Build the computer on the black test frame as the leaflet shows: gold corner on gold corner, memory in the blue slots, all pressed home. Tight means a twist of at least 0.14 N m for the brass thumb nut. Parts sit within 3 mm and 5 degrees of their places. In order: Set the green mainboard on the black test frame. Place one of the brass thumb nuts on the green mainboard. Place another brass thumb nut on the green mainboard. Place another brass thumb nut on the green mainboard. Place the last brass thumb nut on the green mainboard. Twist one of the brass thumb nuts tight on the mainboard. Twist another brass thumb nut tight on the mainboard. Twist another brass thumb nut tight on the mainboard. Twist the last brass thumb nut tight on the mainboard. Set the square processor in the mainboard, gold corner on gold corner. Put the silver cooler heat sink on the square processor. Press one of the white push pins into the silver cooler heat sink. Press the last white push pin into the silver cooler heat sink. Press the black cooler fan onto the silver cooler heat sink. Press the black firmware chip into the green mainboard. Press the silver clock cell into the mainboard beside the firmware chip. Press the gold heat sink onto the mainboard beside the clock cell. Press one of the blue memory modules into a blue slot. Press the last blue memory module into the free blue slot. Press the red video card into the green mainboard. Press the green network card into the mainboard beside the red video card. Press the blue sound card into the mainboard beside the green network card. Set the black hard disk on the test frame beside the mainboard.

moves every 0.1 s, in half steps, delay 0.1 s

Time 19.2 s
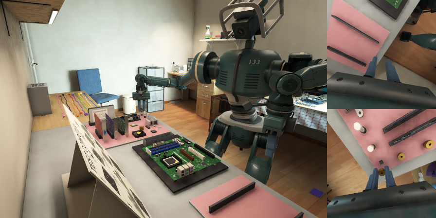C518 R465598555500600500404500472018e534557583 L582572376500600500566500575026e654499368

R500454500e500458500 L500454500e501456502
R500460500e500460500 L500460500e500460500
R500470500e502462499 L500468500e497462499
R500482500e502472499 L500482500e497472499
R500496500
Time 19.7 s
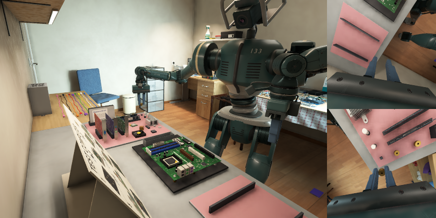C518 R465587555500600501404500472018e534546583 L582561376500600500566500575026e655487368

hold
hold
hold
R506498478500504500500
R511500454500508500500
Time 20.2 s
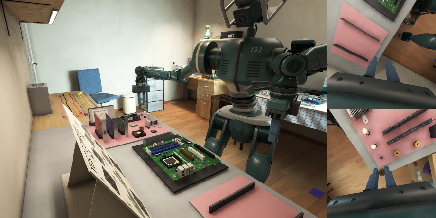C518 R465587555500600500404500472018e534545583 L582562376500600500566500575026e654486368

R519500425500514500500
R523500404498518501500
R525498392498520501500e462494487
R526498390499520498500e449476491
R526500390499520498500e439476484
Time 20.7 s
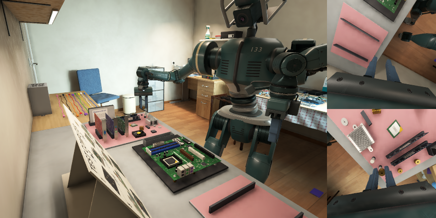C518 R471587532499600501401499486018e529545581 L582561376500600500566500575026e654486368

R526500390497522499500
R528500389497522499500
R527500392499520498500e425484455
R522500402500518500500
R521498414498516501500
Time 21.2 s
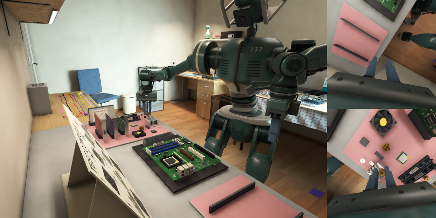C518 R478588506500600501400500504018e511540573 L582561376500600500566500575026e654486368

R518500419497516499500
R518500417497516499500
R518500413498516501500e469554420
R520498403500516500500e466546406
R524498395500518500500e462530399
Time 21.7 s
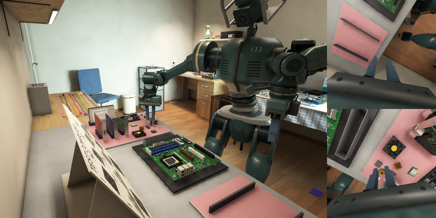C518 R484588481500600500402500521018e499545556 L582562376500600500566500575026e654486368

R526498390500520500500e464516396
R526498390498520501500e467506395
R526498390498520501500e472496395
R526500390498522501500e476486395
R524500391500522500500e484484394
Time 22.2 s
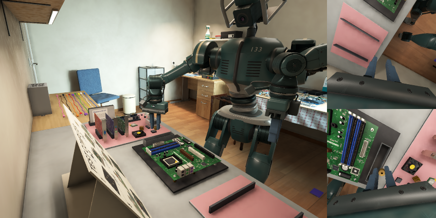C518 R491588452500600500408500539018e490549527 L582561376500600500566500575026e654486368

R525500392500520500500e499496392
R526498390498520501500
R526498390498520501500
R526500390498520501500
R524500391498522501500
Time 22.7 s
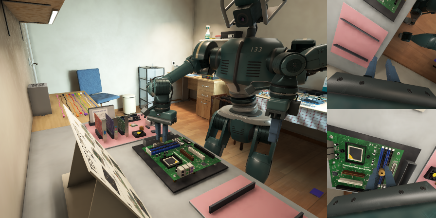C518 R499588422500600501417500556018e491548498 L582561376500600500566500575026e654486368

R524500391498522501500
R524500391498520501500
R524500391498520501500
R524500391498520501500
R519498410498516501500
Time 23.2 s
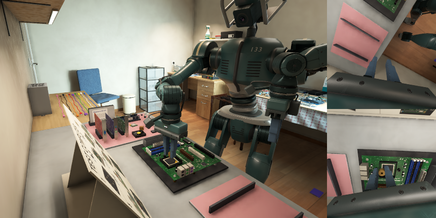C518 R506588393500600501429500571018e504542470 L582561376500600500566500575026e654486368

R515500436498512501500
R507500465498508501500
hold
hold
R498502501
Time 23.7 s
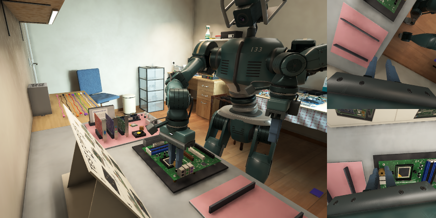C518 R509588382500600500435500576018e516535456 L582561376500600500566500575026e654486368

hold
hold
R501510502
R500524504502502499500
R497534508
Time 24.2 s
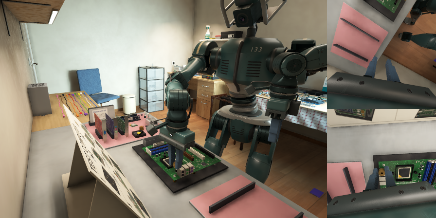C518 R509589382500600500435500576018e516535456 L582561376500600500566500575026e654486368

R499534507499502498500
R498528505
R498518501
R500512500
R502510499
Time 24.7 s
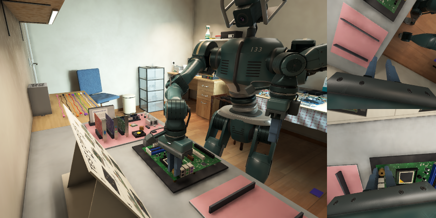C518 R508596383501600500436500577018e516538457 L582561376500600500566500575026e654486368

R500508500
hold
hold
R500504500500546500500
R499504503499594498500
R499504503499614498500
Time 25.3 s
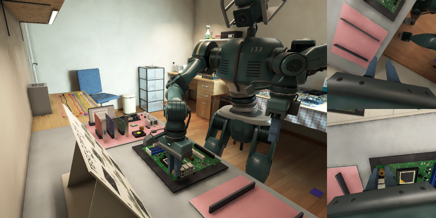C518 R508597383501600501446500584018e517539457 L582561376500600500566500575026e654486368

R499504503499608498510e505518507
R501502502499568498505
R500500500500526500500
R500498500
hold
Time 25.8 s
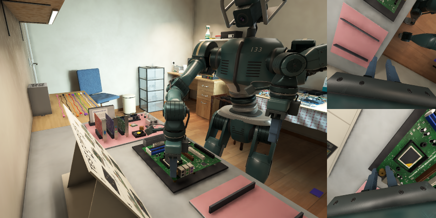C518 R508598384502600500514500599023e517542458 L582562376500600500566500575026e654486368

hold
hold
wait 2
R500478500
R500452500500500500508
R499422503
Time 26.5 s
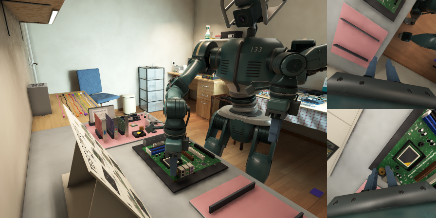C518 R508594384501600500514500599023e517541458 L582561376500600500566500575026e654486368

R495412515500498500500
R484442550500488500500
R471484588502478499500
R465508610502472499500e426530600
R466510611502470499500e423508607
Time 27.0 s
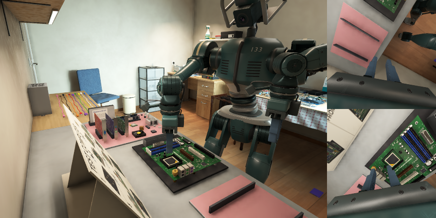C518 R504580396501600500504500600031e506541467 L582561376500600500566500575026e654486368

R468512611502470499500e427490610
R468514611501470497500e440490611
R466512611501472497500
R466512611502472499500
R466510607502472499500
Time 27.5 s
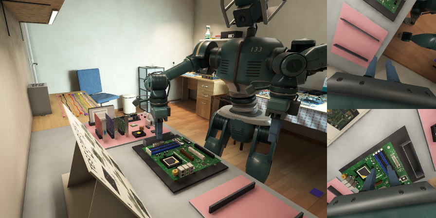C518 R494583425501600500478501597031e489541496 L582561376500600500566500575026e654486368

R466510607502472499500
R464508608502472499500
R466508607501472497500
R466508607502472499500
R466508607500472500500
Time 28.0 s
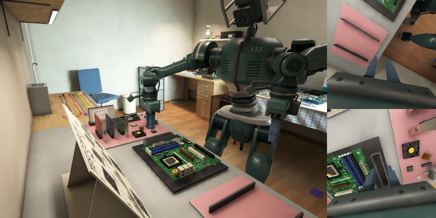C518 R484585454501600500453500588031e484537525 L582561376500600500566500575026e654486368

R466508607500472500500
R466510607500472500500
R466510607500472500500
R464508608499472498500
R464506608499472498500
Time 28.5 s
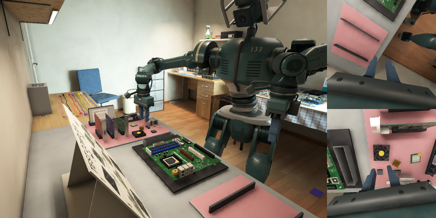C518 R475587483500600500432500573031e489525553 L582561376500600500566500575026e654486368

R464508608500472500500
R466508607500472500500
R466508605500472500500
R466508607500472500500
R466508607500472500500
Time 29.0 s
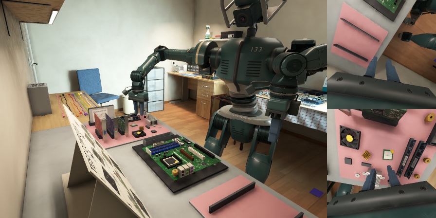C518 R465589511500600500415500553031e499506569 L582561376500600500566500575026e654486368

R464508608500472500500
R464510606500472500500
R466512605500472500500
R469514597501472502500
R480524567501480502500
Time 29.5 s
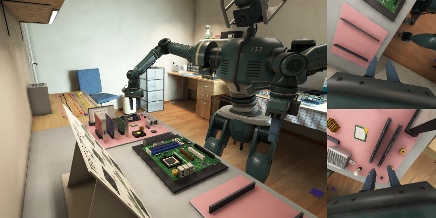C518 R455591540500600500405500530031e506495574 L582561376500600500566500575026e654486368

R490532534500490500500
R496524510
R499510503
hold
hold
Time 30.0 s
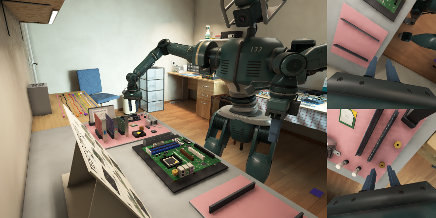C518 R453596547500600500403500523031e505496574 L582561376500600500566500575026e654486368

R496516500
R494534500
R496536500
R500526500
R500512500
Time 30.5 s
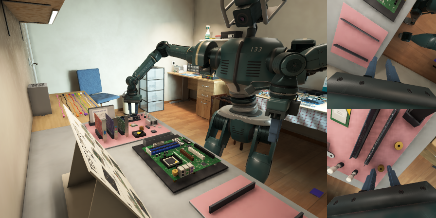C518 R452602547500600500403500523031e503499573 L582561376500600500566500575026e654486368

R500504500
hold
R500500500500500500480
hold
hold
hold
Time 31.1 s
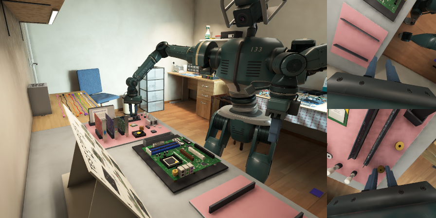C518 R452603547500600500403500523019e503500573 L582561376500600500566500575026e654486368

hold
hold
R500478500500500500504
R502454495
R511436474
R526436448
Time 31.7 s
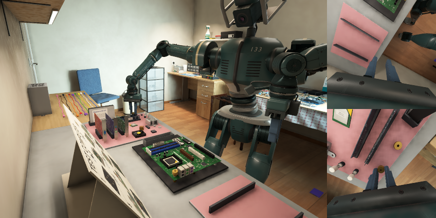C518 R452599546500600500403500523018e504497573 L582561376500600500566500575026e654486368

R538456424e512490508
R545484406
R549498398
R549502400500498500500
R549500400
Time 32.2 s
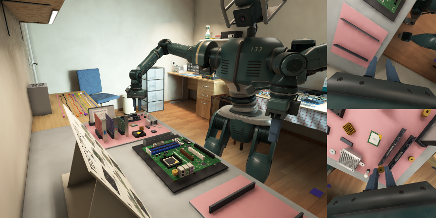C518 R462589526500600500403500523018e505496574 L582561376500600500566500575026e654486368

R549500398
R549500398
R549500398
R549500400
R549500400500498500500
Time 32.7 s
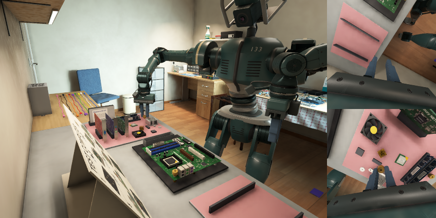C518 R476590499500600500403500523018e496511567 L582561376500600500566500575026e654486368

R547500398
R547500398498498501500
R549500400
R549500400
R547500398e484556392
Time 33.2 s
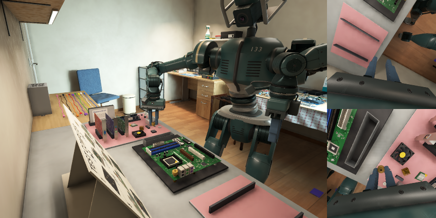C518 R489590472500600500402500522018e488532547 L582561376500600500566500575026e654486368

R547500398e489546390
R549500400500498500500e497540389
R549500400
R549500400
R549500398
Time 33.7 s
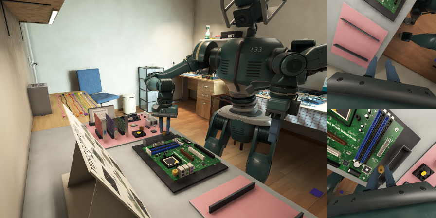C518 R503590445500600500402500521018e487545517 L582561376500600500566500575026e654486368

R549500398498498501500
R548500400
R548500400
R549500398498500501500
R549500398
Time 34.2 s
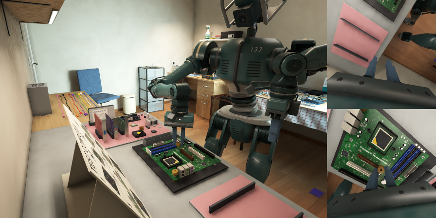C518 R516590418500600500402500520018e495548489 L582561376500600500566500575026e654486368

R545500406
R535500427
R524500449
R511500474
hold
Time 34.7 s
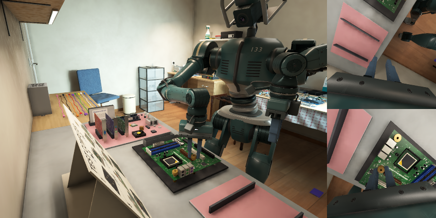C518 R527591397500600500402500520018e507544468 L582561376500600500566500575026e654486368

hold
hold
R499518498
R499536498
R499538498
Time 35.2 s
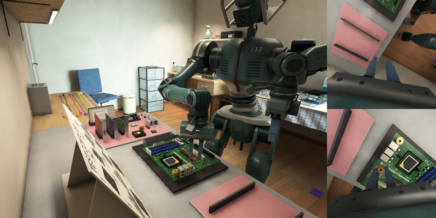C518 R527592395500600500402500520018e508544467 L582561376500600500566500575026e654486368

R497526499
R500514500
hold
hold
R502504499500548500500
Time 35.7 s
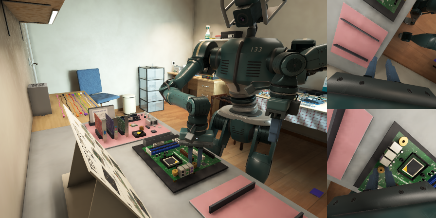C518 R527597395500600500402500520018e509546468 L582561376500600500566500575026e654486368

R503504497500596500500e519522499
R503504497500618500500
R502504495499620498500
R501502493499620498500
R501502493499612498510
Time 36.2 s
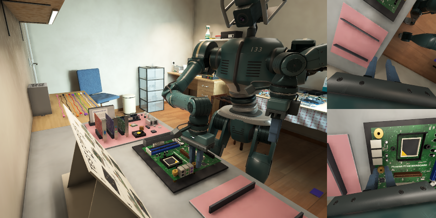C518 R528597395500600500444500583018e513550468 L583561376500600500566500575026e654486368

R500502494499572498505
R499500498500528500500
hold
hold
hold
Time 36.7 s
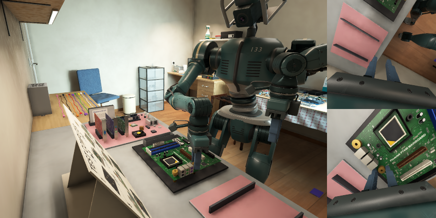C518 R528598394500600500494500600023e516553467 L582561376500600500566500575026e654486368

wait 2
R500478500
R500452500500500500508e481472495
R499424503e462446492
R492414512500498500500e449430497
R473442544502488499500e433444532
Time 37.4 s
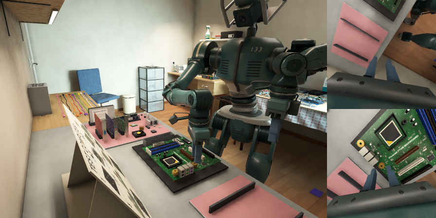C518 R528588394500600500494500600031e512547466 L582561376500600500566500575026e654486368

R452482578502480499500e421466570
R443506597502476499500e423482592
R442508600501476497500
R441510598501476497500
R440510596502476499500
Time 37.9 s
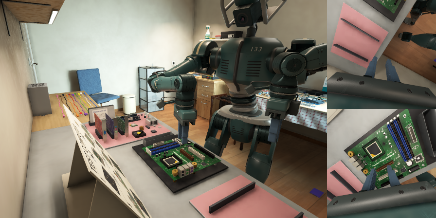C518 R516581413500600500478500597031e493538483 L582561376500600500566500575026e654486368

R440508596502474499500
R442508595500474500500
R442508595500476500500
R442510595502476499500
R440508596502476499500
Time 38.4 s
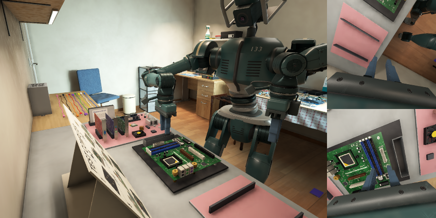C518 R500583438500600500456500590031e484536511 L582561376500600500566500575026e654486368

R442508595500476500500
R441508594500476500500
R441508594500476500500
R441508594500476500500
R442508595500476500500
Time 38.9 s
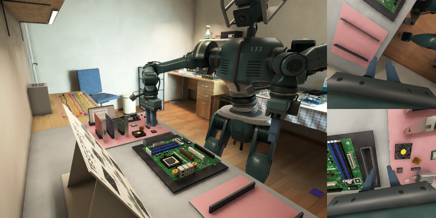C518 R485585461500600500439500579031e484529539 L582561376500600500566500575026e654486368

R442508595502476499500
R439508594500476500500
R439508594500476500500
R442508595500476500500
R442508595500476500500
